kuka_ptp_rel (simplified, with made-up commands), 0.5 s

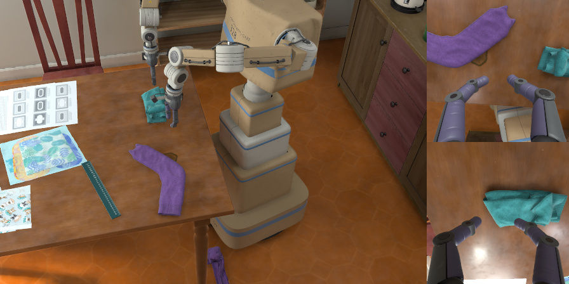R joints 102 30 -116 101 -68 5 90, 394 -247 872, 0 0 -100, 35 94 0, 55, tips 0 -36 146, 0 36 146. L joints 108 2 -118 79 -60 16 -107, 462 85 921, 12 -7 -99, -11 -99 6, 30, tips 0 24 146, 0 -23 146. Torso joints 502. Base. Camera 996 1411 2265, -33 -61 -72, -88 47 1

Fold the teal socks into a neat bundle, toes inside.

R: PTP_REL {A1 -8.55, A2 -2.37, A3 -4.56, A4 -8.44, A5 7.84, A6 -4.26, A7 -7.09}
R: GRIP(54.8)
L: PTP_REL {A1 -0.04, A2 0.02, A3 -0.01, A4 0.05, A5 0.03, A6 -0.07, A7 0.03}
L: GRIP(30.3)
